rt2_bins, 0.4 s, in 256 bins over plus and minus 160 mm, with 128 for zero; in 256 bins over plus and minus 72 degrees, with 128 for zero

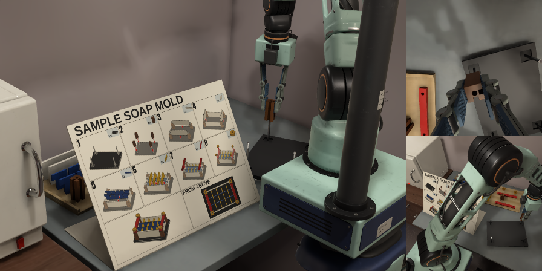R 428 -280 126, -1 0 -100, -92 -38 1, 23. Base. Camera -556 1011 796, 62 -65 -43, -71 -70 3

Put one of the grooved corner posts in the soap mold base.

0 128 128 120 128 128 128 230 128 128 128
